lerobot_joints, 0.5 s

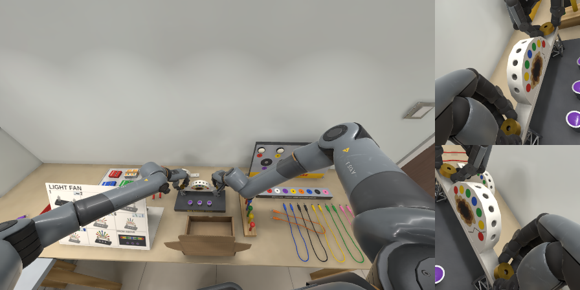R joints 76 49 -122 101 8 -34 111, 542 -90 111, 0 0 -100, 94 33 0, 17, tips 17 30 123, 25 65 124, 6 63 123, -13 41 58. L joints 45 48 -72 92 62 -34 1, 580 96 111, -1 1 -100, -60 80 2, 17, tips 16 -29 123, 25 -62 125, 6 -62 124, -13 -41 58. Torso joints 819. Base. Camera 131 -15 781, 73 -13 -67, -17 -99 0
{"right_j1.pos": 76.4, "right_j2.pos": 49.3, "right_j3.pos": -122.0, "right_j4.pos": 101.0, "right_j5.pos": 8.0, "right_j6.pos": -33.5, "right_j7.pos": 110.7, "right_grip.pos": 18, "right_thumb_x.pos": 16.8, "right_thumb_y.pos": 30.2, "right_thumb_z.pos": 122.8, "right_index_x.pos": 25.1, "right_index_y.pos": 64.5, "right_index_z.pos": 124.3, "right_middle_x.pos": 5.6, "right_middle_y.pos": 63.1, "right_middle_z.pos": 123.4, "right_ring_x.pos": -13.4, "right_ring_y.pos": 40.8, "right_ring_z.pos": 57.6, "left_j1.pos": 45.4, "left_j2.pos": 48.1, "left_j3.pos": -71.8, "left_j4.pos": 91.6, "left_j5.pos": 61.7, "left_j6.pos": -33.9, "left_j7.pos": 1.4, "left_grip.pos": 18, "left_thumb_x.pos": 16.2, "left_thumb_y.pos": -28.9, "left_thumb_z.pos": 123.2, "left_index_x.pos": 24.9, "left_index_y.pos": -62.4, "left_index_z.pos": 124.9, "left_middle_x.pos": 5.6, "left_middle_y.pos": -62.2, "left_middle_z.pos": 123.5, "left_ring_x.pos": -13.3, "left_ring_y.pos": -41.0, "left_ring_z.pos": 58.2, "t1.pos": 819.4, "forward.pos": 0.0, "left.pos": 0.0, "turn_left.pos": 0.0}

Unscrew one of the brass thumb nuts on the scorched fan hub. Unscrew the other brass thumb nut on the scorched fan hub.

{"right_j1.pos": 74.4, "right_j2.pos": 47.9, "right_j3.pos": -119.5, "right_j4.pos": 78.8, "right_j5.pos": -8.5, "right_j6.pos": 20.1, "right_j7.pos": 81.2, "right_grip.pos": 3, "right_thumb_x.pos": 18.8, "right_thumb_y.pos": 48.5, "right_thumb_z.pos": 116.9, "right_index_x.pos": 24.1, "right_index_y.pos": 54.6, "right_index_z.pos": 121.2, "right_middle_x.pos": 5.6, "right_middle_y.pos": 55.9, "right_middle_z.pos": 120.6, "right_ring_x.pos": -13.4, "right_ring_y.pos": 42.4, "right_ring_z.pos": 56.2, "left_j1.pos": 28.2, "left_j2.pos": 32.1, "left_j3.pos": -57.1, "left_j4.pos": 91.9, "left_j5.pos": 7.5, "left_j6.pos": -64.8, "left_j7.pos": 68.0, "left_grip.pos": 2, "left_thumb_x.pos": 18.7, "left_thumb_y.pos": -48.1, "left_thumb_z.pos": 117.4, "left_index_x.pos": 23.9, "left_index_y.pos": -51.3, "left_index_z.pos": 120.9, "left_middle_x.pos": 5.6, "left_middle_y.pos": -55.5, "left_middle_z.pos": 120.7, "left_ring_x.pos": -13.4, "left_ring_y.pos": -43.4, "left_ring_z.pos": 56.1, "t1.pos": 819.3, "forward.pos": -0.1, "left.pos": 0.0, "turn_left.pos": 0.0}
